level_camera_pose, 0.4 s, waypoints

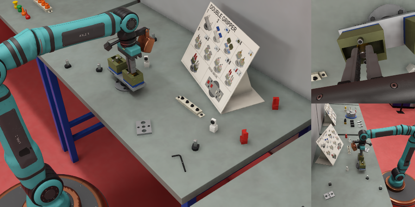R -180 1006 1524, 0 100 0, -57 0 82, 11. Base. Camera 1119, -5 62 79, 100 8 0
R455752631500600500443500582011 B500500500

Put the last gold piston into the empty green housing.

R455753631500600500443500582021
